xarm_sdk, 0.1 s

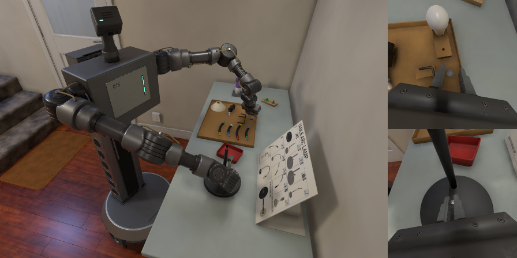R 572 105 42, -38 59 -71, 84 55 0, 9. L 473 671 45, 2 54 -84, 100 -5 0, 31. Base. Camera 858 -532 863, -46 64 -62, 81 59 0
right.set_servo_cartesian([571.5, 105.4, 41.6, 180.0, -44.7, 123.1])
right.set_gripper_position(68)
left.set_servo_cartesian([472.6, 670.8, 45.5, -179.7, -32.9, 87.1])
left.set_gripper_position(242)
base.move(0.0, 0.0, 0.0)

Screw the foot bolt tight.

right.set_servo_cartesian([571.7, 105.6, 39.3, 180.4, -45.1, 112.9])
right.set_gripper_position(53)
left.set_servo_cartesian([472.7, 671.1, 45.2, -179.6, -32.9, 87.0])
